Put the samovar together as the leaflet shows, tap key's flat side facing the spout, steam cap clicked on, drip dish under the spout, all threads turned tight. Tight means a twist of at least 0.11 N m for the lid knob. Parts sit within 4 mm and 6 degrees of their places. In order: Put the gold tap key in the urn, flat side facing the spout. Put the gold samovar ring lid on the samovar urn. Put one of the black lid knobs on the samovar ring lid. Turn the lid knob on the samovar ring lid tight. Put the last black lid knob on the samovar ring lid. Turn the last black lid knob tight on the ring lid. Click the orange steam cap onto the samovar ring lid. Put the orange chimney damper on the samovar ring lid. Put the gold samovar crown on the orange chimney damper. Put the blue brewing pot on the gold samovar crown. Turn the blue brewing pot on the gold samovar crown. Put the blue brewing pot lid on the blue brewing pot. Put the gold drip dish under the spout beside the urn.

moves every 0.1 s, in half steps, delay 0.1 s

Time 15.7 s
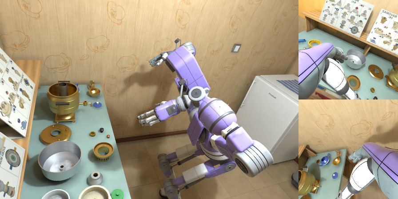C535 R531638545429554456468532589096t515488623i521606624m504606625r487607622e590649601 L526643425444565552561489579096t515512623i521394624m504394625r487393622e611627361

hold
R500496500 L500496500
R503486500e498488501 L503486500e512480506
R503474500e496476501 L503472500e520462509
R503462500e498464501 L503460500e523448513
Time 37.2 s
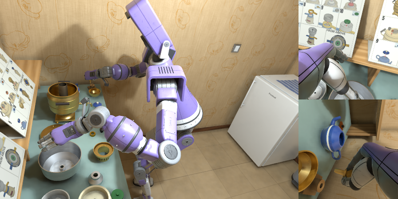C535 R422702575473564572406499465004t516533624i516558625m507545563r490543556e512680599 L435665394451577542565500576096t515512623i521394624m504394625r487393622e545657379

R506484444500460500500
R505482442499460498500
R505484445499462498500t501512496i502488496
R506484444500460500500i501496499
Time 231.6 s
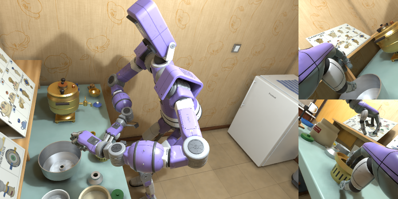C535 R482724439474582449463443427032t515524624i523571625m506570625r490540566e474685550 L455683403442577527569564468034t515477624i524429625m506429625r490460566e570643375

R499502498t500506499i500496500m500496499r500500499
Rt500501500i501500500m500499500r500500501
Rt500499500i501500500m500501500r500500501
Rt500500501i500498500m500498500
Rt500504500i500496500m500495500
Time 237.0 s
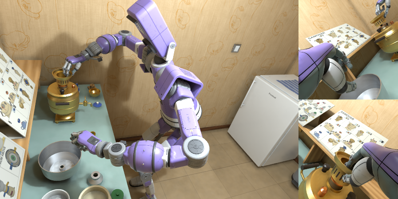C535 R410659505468587464441452436002t516538624i524555625m507555625r490543555e477626604 L455683403442577527569564468034t515477624i524429625m506429625r490460566e570643375

R500500500
R497504500498502497500m498491495
R496508498495502494500
R496510498496502495500
R499510498
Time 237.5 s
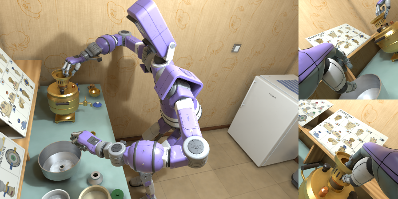C535 R410661505470588463439452437002t515538624i523555625m505555625r490543555e476626603 L455683403442577527569564468034t515477624i524429625m506429625r490460566e570643375

R500510500
R501510502
R501510502
R500510500
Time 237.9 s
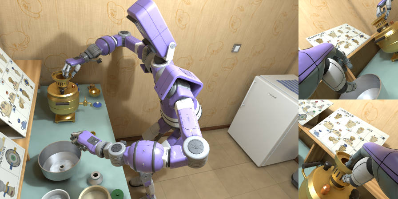C535 R410663505470588463438452438002t515538624i523555625m505555625r490543555e476627603 L455683403442577527569564468034t515477624i524429625m506429625r490460566e570643375

R500510500
R500512500
R500512500
R500510500
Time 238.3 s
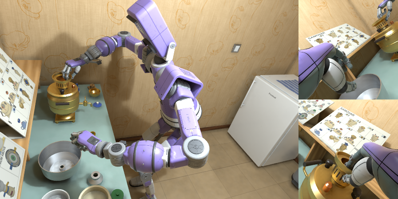C535 R410665505470588463438452438002t515538624i523555625m505555625r490543555e476628603 L455683403442577527569564468034t515477624i524429625m506429625r490460566e570643375

R500510500
R500510500
R500512500
R500510500
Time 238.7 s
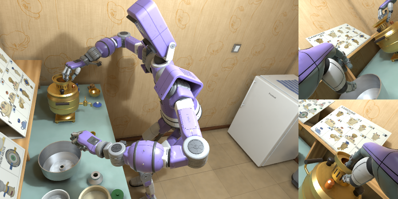C535 R410668505470588463438452438002t515538624i523555625m505555625r490543555e476628603 L455683403442577527569564468034t515477624i524429625m506429625r490460566e570643375

hold
hold
R501502502t500511496i499495498m500494497
R502500503t500504499i500498499m500498499
Rt500499500i500501500m500501500
